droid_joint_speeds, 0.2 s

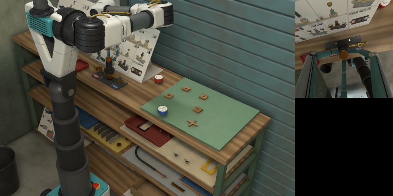R joints 85 8 -102 109 81 -80 -121, 426 136 987, 0 0 -100, -72 -69 0, 41, tips 0 -27 200, 23 14 199, -23 14 200. Torso joints 495. Base. Camera -761 -1120 1971, 62 52 -59, 64 -77 1

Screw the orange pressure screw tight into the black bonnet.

[0.00, 0.00, 0.00, 0.00, 0.00, 0.00, 0.00, 0.80, 0.000, 0.030, 0.000, -0.020, -0.015, 0.000, 0.018, -0.013, 0.000, 0.000, 0.000, 0.000, 0.00]
